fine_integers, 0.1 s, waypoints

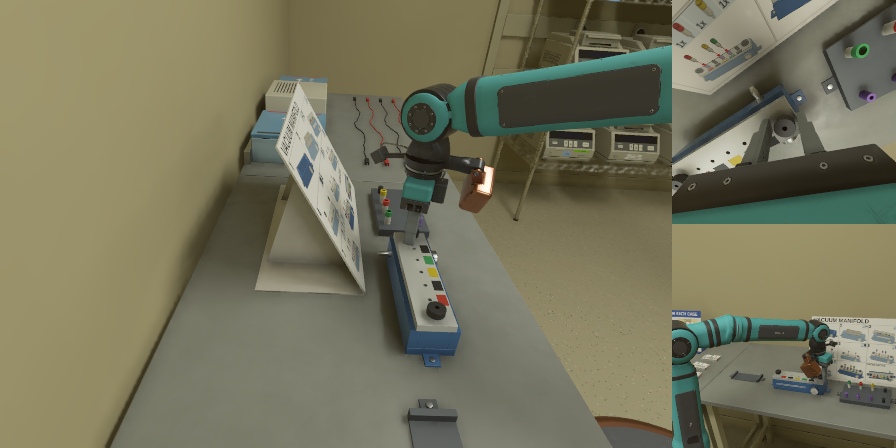R 425 -470 74, 0 0 -100, -55 -84 0, 35. Base. Camera 745 104 468, -24 -82 -52, -97 25 6
42538,-46981,7410,-30092,8925,-33,3514,0,0,0

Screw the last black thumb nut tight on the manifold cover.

42513,-46934,7426,-31243,-3004,-29,3519,-50,50,1
